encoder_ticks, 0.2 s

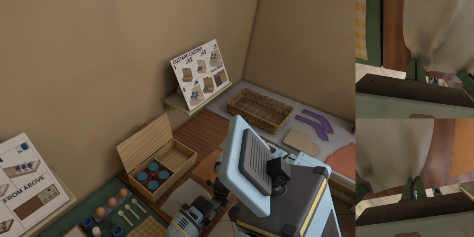R joints 123 9 -99 120 -93 82 -69, 326 19 17, 0 0 -100, 1 -100 0, 9. L joints 100 45 -77 140 78 -100 93, 331 160 17, 0 0 -100, 1 -100 0, 2. Torso joints 337. Base. Camera 87 597 1141, 51 -57 -65, -74 -67 0
3446,2151,923,3416,985,2979,1261,9,3186,2557,1169,3644,2934,914,3112,2,337,0,0,2048

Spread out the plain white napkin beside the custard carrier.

3462,2158,944,3414,1011,2991,1255,5,3208,2549,1187,3640,2966,897,3110,0,337,0,0,2048
